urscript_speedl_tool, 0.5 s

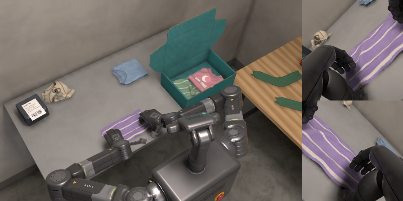R 28 1527 985, -15 98 14, -72 -21 66, 48, tips 15 15 124, 21 78 125, 4 79 125, -13 79 122, -28 81 109. L -115 1527 886, -8 98 19, 37 21 -90, 48, tips 15 -15 124, 21 -78 125, 4 -79 125, -12 -79 121, -28 -80 109. Base. Camera 1560, 3 80 60, 100 -3 0

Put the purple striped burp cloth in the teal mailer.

speedl(in_tool([0.001, 0.010, -0.043, 0.19, 0.03, -0.15]), a=5) # right
rq_move(126) # right
set_thumb([0.000, 0.000, 0.000]) # right
set_index([0.000, 0.000, 0.000]) # right
set_middle([0.000, 0.000, 0.000]) # right
set_ring([0.000, 0.000, 0.000]) # right
set_little([0.000, 0.000, 0.000]) # right
speedl(in_tool([0.000, -0.011, -0.043, -0.19, 0.02, 0.15]), a=5) # left
rq_move(127) # left
set_thumb([0.000, 0.000, 0.000]) # left
set_index([0.000, 0.000, 0.000]) # left
set_middle([0.000, 0.000, 0.000]) # left
set_ring([0.000, 0.000, 0.000]) # left
set_little([0.000, 0.000, 0.000]) # left
set_base([0.000, 0.000, 0.000])
